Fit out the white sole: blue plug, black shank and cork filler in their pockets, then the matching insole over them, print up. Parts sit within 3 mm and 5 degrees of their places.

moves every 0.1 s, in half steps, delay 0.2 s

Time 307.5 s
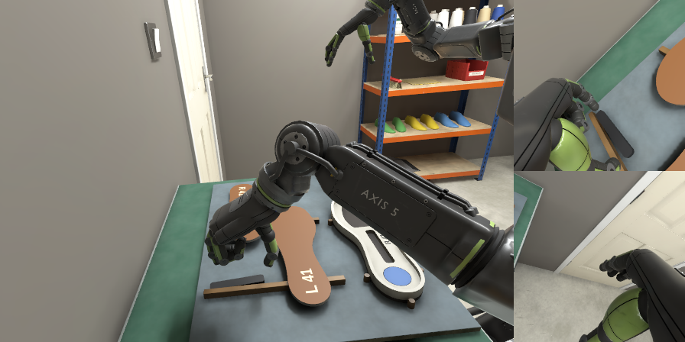C525 R568525481499600500404499529096t515488623i521606624m504606625r487607622l472604602e643520511 L488584344500600500600500493046t514495621i515411623m506457574r490460566l478461559e566556291

L500504498500496500500
hold
hold
L503512496500496500500
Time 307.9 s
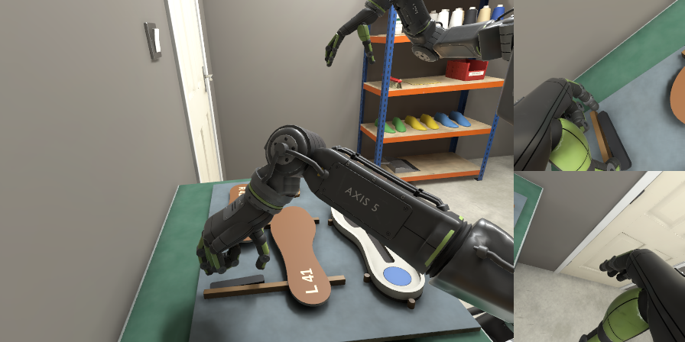C525 R568525481499600500404499529096t515488623i521606624m504606625r487607622l472604602e643520511 L485587344500600500600500508046t514495621i515411623m506457574r490460566l478461559e564557295

L503526495500494500500
L501526496
L502518498
L503508507
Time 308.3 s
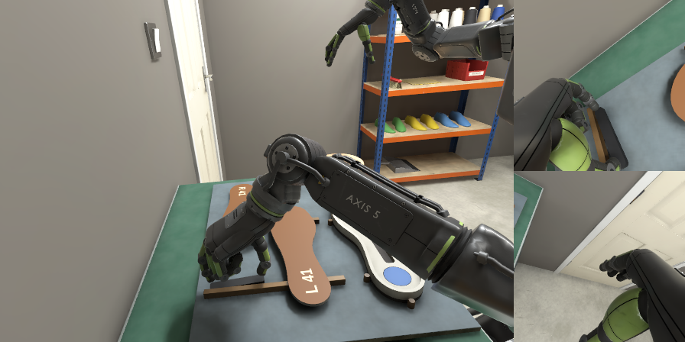C525 R568525481499600500404499529096t515488623i521606624m504606625r487607622l472604602e643520511 L485590343500600500599500511046t514495621i515411623m506457574r490460566l478461559e565558295

L503504517
L500504520i500501500
L500504520t501500500
hold
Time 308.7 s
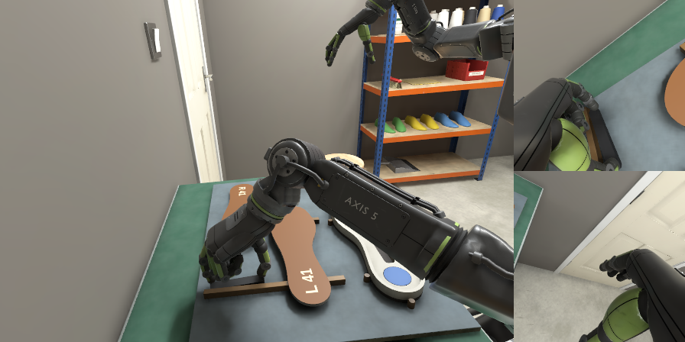C525 R568525481499600500404499529096t515488623i521606624m504606625r487607622l472604602e643520511 L485591345500600500599500511046t512494621i515411623m506457574r490460566l478461559e565559296

hold
hold
hold
L502500498500500500500t499499500
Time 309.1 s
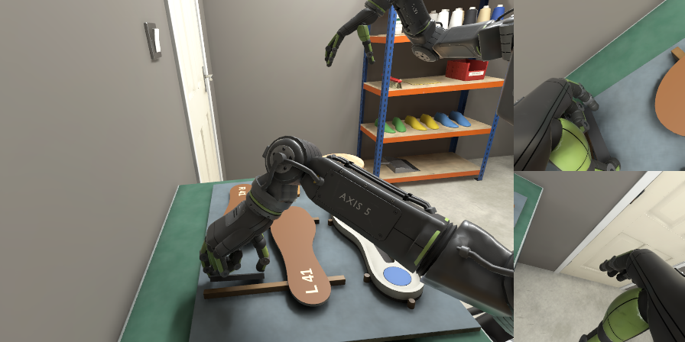C525 R568525481499600500404499529096t515488623i521606624m504606625r487607622l472604602e643520511 L485592348501600500599499511046t514495621i515412622m506457574r490460566l478461559e564560299

Lt498499499
Lt497498499
Lt496498499
Lt497498500
